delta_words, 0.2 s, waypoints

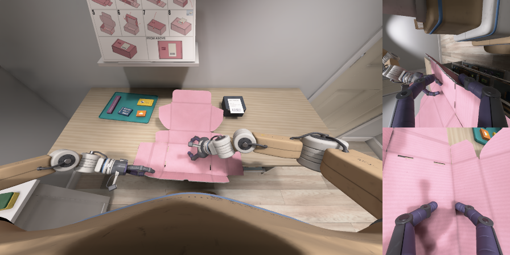R -3 606 279, -52 79 34, 15 -31 94, 35, tips 0 -26 145, 0 26 147. L -181 578 146, 91 42 -6, -42 91 2, 47, tips 0 33 146, 0 -31 146. Base. Head 0 56. Camera 1472, 0 83 56, 100 0 0

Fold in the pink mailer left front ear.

R right 1 down 7 near 3 tipaway 0 open 12t500488503i500501500 L right 27 up 20 away 36 ccw 1 open 2t500501499i500499500 B500501500
